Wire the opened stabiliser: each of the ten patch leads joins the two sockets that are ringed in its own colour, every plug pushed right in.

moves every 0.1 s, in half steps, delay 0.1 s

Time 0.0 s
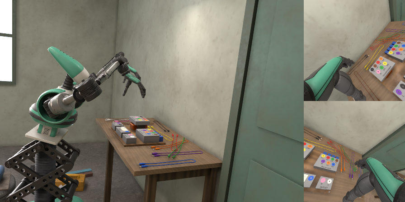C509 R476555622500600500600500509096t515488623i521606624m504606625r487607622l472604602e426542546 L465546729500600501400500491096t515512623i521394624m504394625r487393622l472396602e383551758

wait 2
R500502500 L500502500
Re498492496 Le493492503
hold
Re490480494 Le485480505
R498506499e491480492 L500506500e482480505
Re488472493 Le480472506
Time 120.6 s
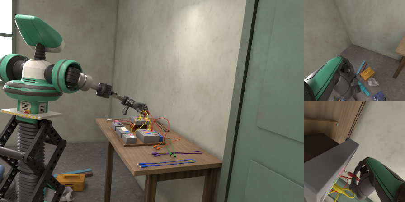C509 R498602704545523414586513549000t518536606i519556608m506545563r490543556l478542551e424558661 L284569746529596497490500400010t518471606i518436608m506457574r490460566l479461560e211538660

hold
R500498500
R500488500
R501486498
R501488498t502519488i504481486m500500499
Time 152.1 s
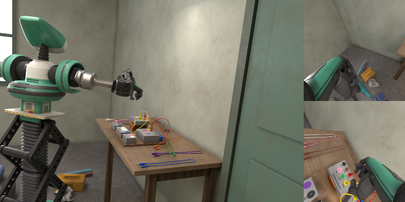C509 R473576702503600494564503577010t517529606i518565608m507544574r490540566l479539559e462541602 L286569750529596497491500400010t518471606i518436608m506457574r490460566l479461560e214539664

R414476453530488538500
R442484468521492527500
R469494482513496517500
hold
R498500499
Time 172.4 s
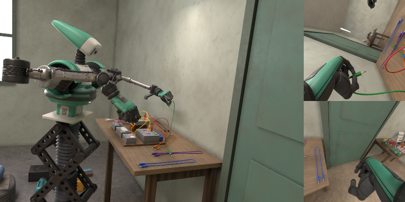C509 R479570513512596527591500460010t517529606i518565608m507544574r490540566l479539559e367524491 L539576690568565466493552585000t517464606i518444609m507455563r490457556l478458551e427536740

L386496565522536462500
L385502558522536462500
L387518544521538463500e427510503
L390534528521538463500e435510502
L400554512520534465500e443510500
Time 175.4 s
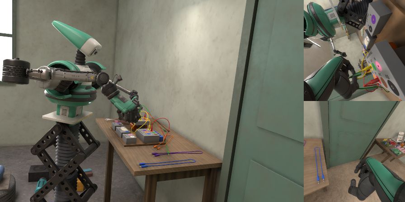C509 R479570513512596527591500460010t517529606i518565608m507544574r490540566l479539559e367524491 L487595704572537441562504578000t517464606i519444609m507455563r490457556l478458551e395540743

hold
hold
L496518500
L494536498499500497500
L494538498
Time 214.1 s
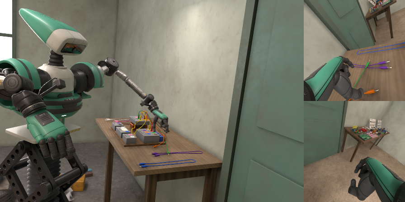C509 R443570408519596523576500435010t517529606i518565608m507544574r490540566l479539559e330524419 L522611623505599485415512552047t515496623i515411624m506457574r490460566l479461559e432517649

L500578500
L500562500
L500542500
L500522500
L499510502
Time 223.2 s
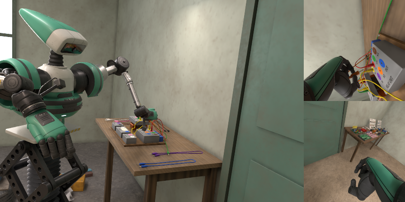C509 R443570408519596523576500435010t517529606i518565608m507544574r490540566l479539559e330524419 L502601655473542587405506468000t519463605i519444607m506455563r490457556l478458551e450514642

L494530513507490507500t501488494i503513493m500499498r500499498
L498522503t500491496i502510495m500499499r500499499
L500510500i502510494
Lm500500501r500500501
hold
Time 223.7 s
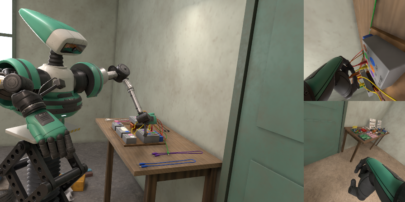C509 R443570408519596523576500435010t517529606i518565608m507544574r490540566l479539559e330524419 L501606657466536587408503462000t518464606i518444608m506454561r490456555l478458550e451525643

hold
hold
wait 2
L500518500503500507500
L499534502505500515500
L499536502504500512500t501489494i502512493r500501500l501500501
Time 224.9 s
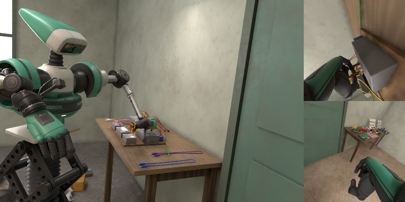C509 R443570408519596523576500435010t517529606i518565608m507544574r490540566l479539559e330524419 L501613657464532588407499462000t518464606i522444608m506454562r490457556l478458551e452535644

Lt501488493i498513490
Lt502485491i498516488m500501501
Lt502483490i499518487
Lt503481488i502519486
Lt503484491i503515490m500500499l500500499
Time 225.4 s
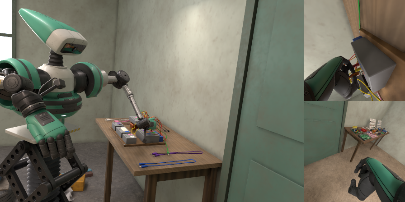C509 R443570408519596523576500435010t517529606i518565608m507544574r490540566l479539559e330524419 L501614657464532588407498462000t518464605i519444607m506455563r490457556l478458551e452535644

L500500500t503489495i502511494m500499498r499499499
Lt503491496i502510495m500499499
L498506499
L498514499t502490495i502510494m500500501
L496520500t502487493i501513491r500500501l500500501
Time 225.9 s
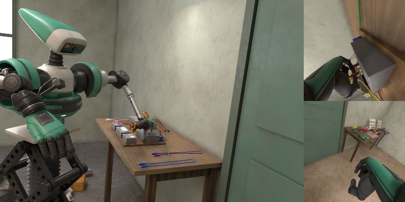C509 R443570408519596523576500435010t517529606i518565608m507544574r490540566l479539559e330524419 L501615657464532588407499462000t519464606i521444608m506454562r489456555l478458550e452536644

L496522500t502485492i501515490
L496522500t503483490i503517488
L496526500t504481489i504519487
L496530500t505479487i505520485
L497532501t504478486i505522484
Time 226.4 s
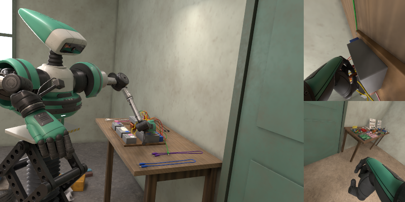C509 R443570408519596523576500435010t517529606i518565608m507544574r490540566l479539559e330524419 L501618657464532588407500462000t517463605i519444607m506454562r490456556l477458551e451540644

L496532500
L496536500
hold
hold
L497514501
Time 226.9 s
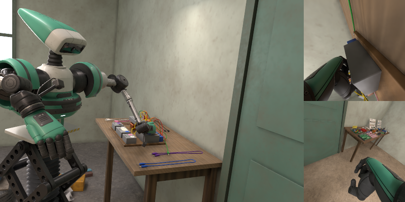C509 R443570407519595523576500435010t517529606i518565608m507544574r490540566l479539559e330524419 L501620657464532588407501462000t513463604i519444607m506454562r490456556l477458551e451543644

L497506501
L499506502
L497506501
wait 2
L502500501500500500500
hold
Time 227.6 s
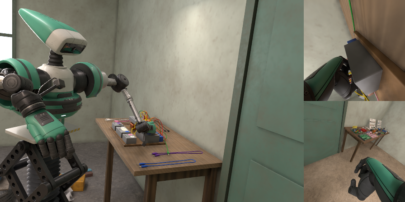C509 R443570408519596523576500435010t517529606i518565608m507544574r490540566l479539559e330524419 L501620657464532588407499462000t515463605i519444608m506454562r490456556l477458551e451542644

hold
hold
L500500500500500500500
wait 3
Lt505479487i505521485
Lt502489494i502511493
Lt500501500i500501500
Li499500500
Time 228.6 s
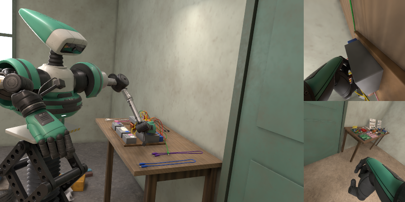C509 R443570408519596523576500435010t517529606i518565608m507544574r490540566l479539559e330524419 L501620657464533588407500462000t515463605i519444608m506454562r490456556l477458551e451541644

Lt500501500i499499500
Lt501502500i500499499
Lt500503500i500498499
Lt501507501i499493499m500501505r500500503l500500502
Lt502507502i499493500m500502507r500502506l501502504
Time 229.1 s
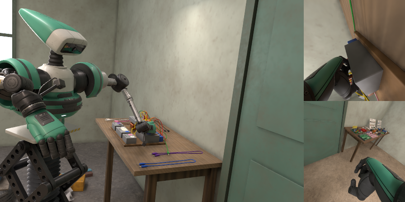C509 R443570408519596523576500435010t517529606i518565608m507544574r490540566l479539559e330524419 L501620657464533588407500462004t515467605i519441608m506454562r490456556l477458551e451541644

Lt502503501i499496500m500502507r501504505l501503506
Lt501499500m500501507r500502505l501501503
L500494500501500503500m500500505r500500502l500500502
L498484499r500500502l500500502
L501464491499500502500r500500502
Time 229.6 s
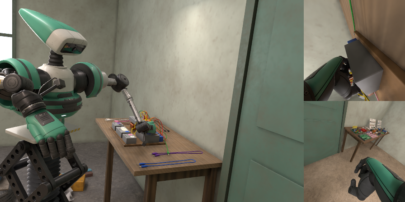C509 R443570408519596523576500435010t517529606i518565608m507544574r490540566l479539559e330524419 L501620657464532588407499462010t517471606i517435607m506457573r490459563l478460556e451541644

L506442480m500500501r500500502
L514432466496504495500r500500502l501500501
L519440455491508487500
L524454451484512476500
L524462454476516466500l500501501
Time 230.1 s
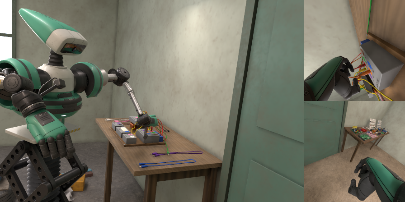C509 R443570408519596523576500435010t517529606i518565608m507544574r490540566l479539559e330524419 L503607651468536588406501465010t517470606i517435607m506457574r490459566l479460559e452530644

L522466457468522461500
L522466457462526459500
L523470456459526460500
L526474455457526463500
L527482458455528467500
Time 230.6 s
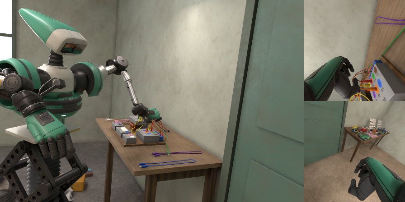C509 R443570408519596523576500435010t517529606i518565608m507544574r490540566l479539559e330524419 L511599639502565576405526480010t517470606i517435607m506457574r490459566l478461560e447512642

L526488459453528470500
L526496459452530475500
L528504459449530480500
L532512461448532486500
L533518462446532492500
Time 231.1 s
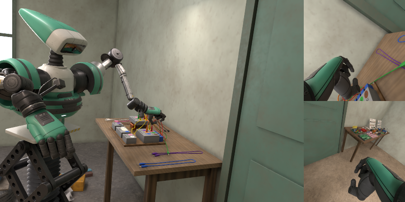C509 R443570408519596523576500435010t517529606i518565608m507544574r490540566l479539559e330524419 L519597626536585538410543489010t517470606i517435607m506457574r490459566l478461560e438502642

L533526462445530501500
L533534462445530508500
L536542461448528519500
L538548462450526527500
L539552461456522536500
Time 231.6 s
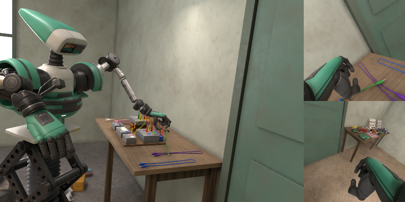C509 R443570408519596523576500436010t517529606i518565608m507544574r490540566l479539559e330524419 L528605614537592485407536493010t517470606i517435607m506457574r490459566l478461560e434511647

L539556461463518540500
L532562464472514537500
L525568471481508530500e557556481
L513572482490504520500e544550483
L504570493496500510500
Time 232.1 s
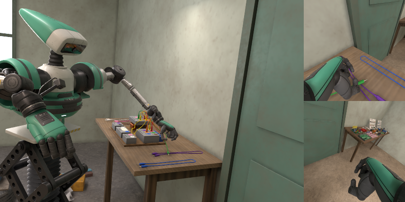C509 R443570408519596523576500435010t517529606i518565608m507544574r490540566l479539559e330524419 L536621604503588453400504501010t517470606i517435607m506457574r490459566l478461560e446530647

L502552497499500502500
L500534500
L500518500
hold
hold
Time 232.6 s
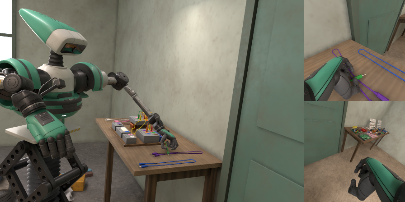C509 R443570408519596522576500435010t517529606i518565608m507544574r490540566l479539559e330524419 L536633603499587451400500501010t517470606i517435607m506457574r490459566l478461560e451538645

hold
hold
L497508498
L496518495
L498522496
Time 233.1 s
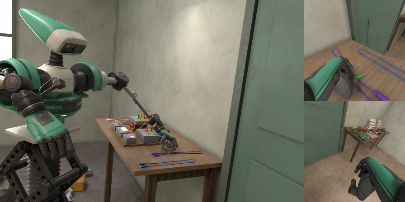C509 R443570408519596523576500435010t517529606i518565608m507544574r490540566l479539559e330524419 L536634602499588452400500501010t517470606i517435607m506457574r490459566l478461560e451538645

L500518500
L500512500
L498508499
hold
hold
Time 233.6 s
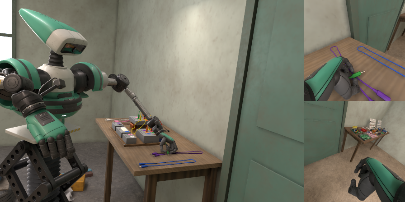C509 R443570408519596523576500435010t517529606i518565608m507544574r490540566l479539559e330524419 L536638602499587452400500501010t517470606i517435607m506457574r490459566l478461560e452541644

hold
Lt501496500i501505500
hold
Lt500496500i500505500
Li500505500
Li501505500
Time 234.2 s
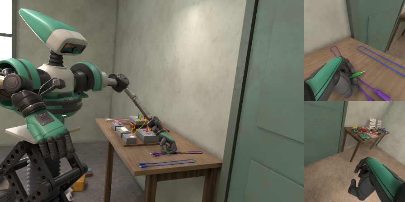C509 R443570408519596523576500435010t517529606i518565608m507544574r490540566l479539559e330524419 L536638602499588452400500501004t518467606i518439608m506457574r490459566l478461560e452541644

Lt500498500i501505500
Lt501497498i501505498
L500500500t502486492i502514491m500500497r500500497l501499498
Lt503477485i504521484
Lt503476484i504522483m500500497r500500497l501500497
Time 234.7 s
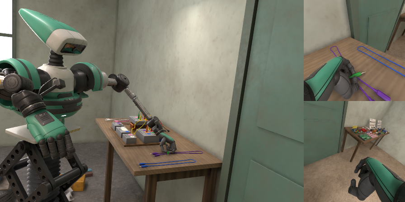C509 R443570408519596523576500435010t517529606i518565608m507544574r490540566l479539559e330524419 L536638602499588452400500501000t518465606i520444608m506457574r490459565l479461559e452541644

Lt504476484m500500497r500500497l501500497
Lt504476484m500500497r500500497
Li505522483m500500497r500500497l500500498
Lm500500497r500500497l500500498
hold
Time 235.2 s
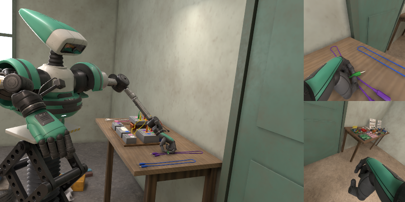C509 R443570408519596523576500435010t517529606i518565608m507544574r490540566l479539559e330524419 L536638602499588452400500501000t517464606i519444607m506457568r490460561l479461555e452541644

Lm500500497r500499497l500499498
hold
hold
L500488500m500499498r499499499l500499499
L500476500
L500466500
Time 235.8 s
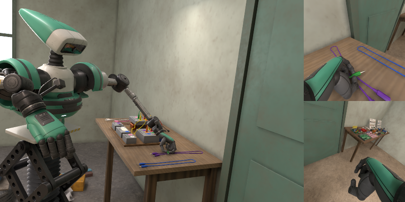C509 R443570408519596523576500435010t517529606i518565608m507544574r490540566l479539559e330524419 L536638602499588452400500501000t517464606i519444607m506456564r490459557l479459552e452541644

L498464499m500499499r500499499l500499499
L500472500
L500484500
L500494500
hold
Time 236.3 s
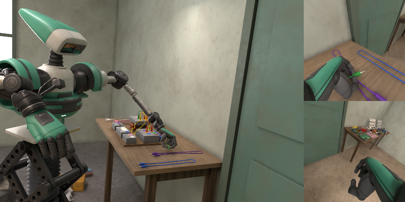C509 R443570408519596523576500435010t517529606i518565608m507544574r490540566l479539559e330524419 L536631602499588452400500501000t517464606i519444607m506455562r490458556l478458551e450536645

hold
hold
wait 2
L498494503503498495500
L496486510510498488500
L493474522518494478500
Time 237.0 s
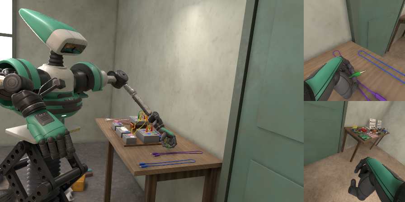C509 R443570408519596523576500435010t517529606i518565608m507544574r490540566l479539559e330524419 L536630602502588453400502500000t517464606i519444607m506455562r490457556l478458551e449536645

L492464531526492469500
L490452539535488468500
L488448545539488468500e458460514
L489448547542486475500
L492446547543484480500
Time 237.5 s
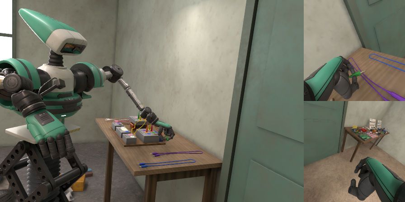C509 R443570408519596523576500435010t517529606i518565608m507544574r490540566l479539559e330524419 L534619613529594481404528497000t517464606i519444607m506455562r490457556l478458551e440527649

L491448548547484489500
L492452550548482495500
L488458552549480500500
L483466553552478507500
L481474556552476514500
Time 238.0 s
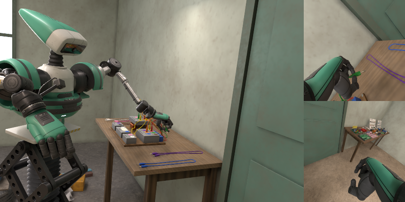C509 R443570408519596523576500435010t517529606i518565608m507544574r490540566l479539559e330524419 L532606628534590526407536496000t517464606i519444607m506455562r490457556l478458551e437517648

L477480559553472521500
L476484560552468526500
L474488559553466529500
L471490557553462531500
L466492554551462535500
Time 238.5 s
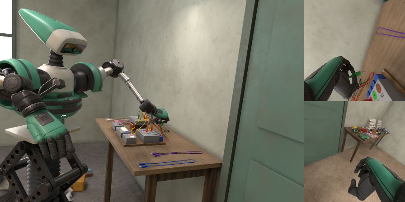C509 R443570408519596523576500435010t517529606i518565608m507544574r490540566l479539559e330524419 L524601644503571570403520483000t517464606i519444607m506455562r490457556l478458551e442518647

L463502550547462534500
L465510544542466531500
L471522531530476524500
L480528520519484515500
L490526512
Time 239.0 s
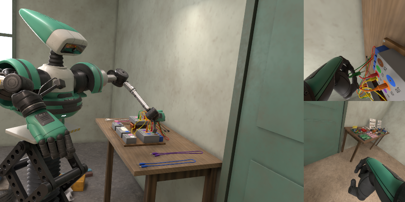C509 R443570408519596523576500435010t517529606i518565608m507544574r490540566l479539559e330524419 L514602656466540585408504461000t517464606i519444607m506455562r490457556l478458551e450533645

L497522505
L499512502
hold
hold
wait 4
L499516497502500501500
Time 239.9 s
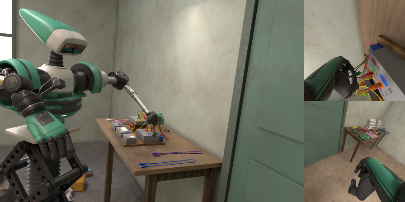C509 R443570408519596523576500435010t517529606i518565608m507544574r490540566l479539559e330524419 L513605657463537585409504459000t517464606i519444607m506455562r490457556l478458551e451537644

L499534497502500504500
L498536499502500504500
L500524500
L500514500
L500510500
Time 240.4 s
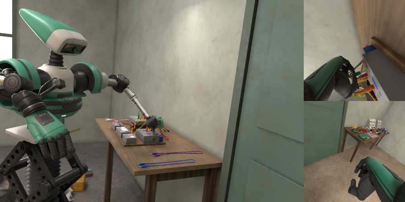C509 R443570408519596523576500435010t517529606i518565608m507544574r490540566l479539559e330524419 L513611657463535586409503459000t517464606i519444607m506455562r490457556l478458551e452542643

L500508500
hold
hold
hold
hold
